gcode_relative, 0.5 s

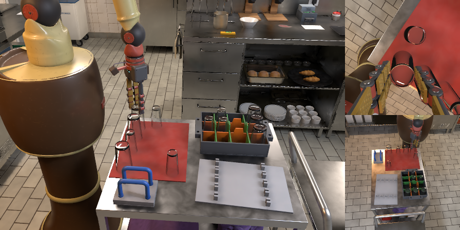R 350 -85 106, 0 0 -100, 53 -85 0, 44. Base. Camera 461 -1072 699, 2 84 -54, 100 -2 0

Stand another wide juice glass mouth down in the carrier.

G91 G1 X0.1 Y0.1 Z-0.3 A0.0 B-0.4 C0.0 S36.5
